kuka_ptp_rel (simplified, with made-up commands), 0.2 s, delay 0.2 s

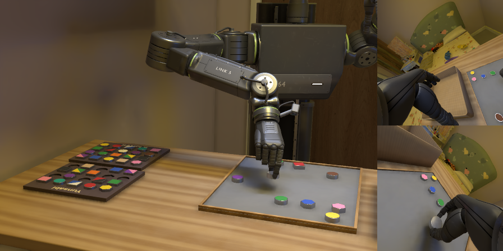R joints 94 48 -109 112 48 -63 80, 544 -170 51, 0 -1 -100, 100 -3 0, 15, tips 13 19 105, 13 57 105, 6 37 56, -8 35 50, -18 34 45. L joints 146 24 -116 96 106 -71 66, 510 56 373, 0 0 -100, -100 0 0, 81, tips 13 10 103, 18 -89 104, 3 -90 105, -11 -90 102, -24 -88 86. Torso joints 622. Base. Camera 1631 -426 415, -97 5 -23, 5 100 1

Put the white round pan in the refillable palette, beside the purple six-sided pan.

R: PTP_REL {A1 2.38, A2 7.37, A3 -2.32, A4 0.12, A5 2.47, A6 4.45, A7 -8.07}
R: GRIP(0.0)
L: PTP_REL {A1 0.07, A2 -0.05, A3 0.12, A4 -0.36, A5 0.19, A6 -0.23, A7 -0.31}
SET_torso({t1 -2.2})
